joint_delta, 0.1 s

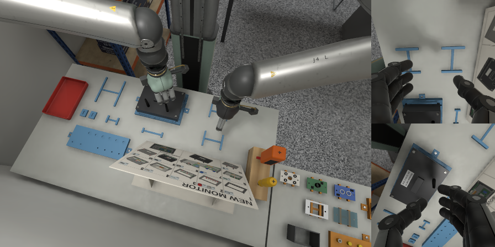R joints 88 8 -112 120 -72 -12 164, 320 -8 194, -1 -1 -100, 81 59 -1, 19, tips 0 -19 145, 23 17 146, 0 18 147, -23 17 147. L joints 84 47 -125 126 -59 -25 -23, 330 226 129, -1 0 -100, 99 -11 -1, 69, tips 0 44 145, 23 -43 147, 0 -43 147, -23 -43 147. Torso joints 927. Base. Camera 621 170 789, -33 -11 -94, -26 96 -2

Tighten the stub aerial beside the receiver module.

done
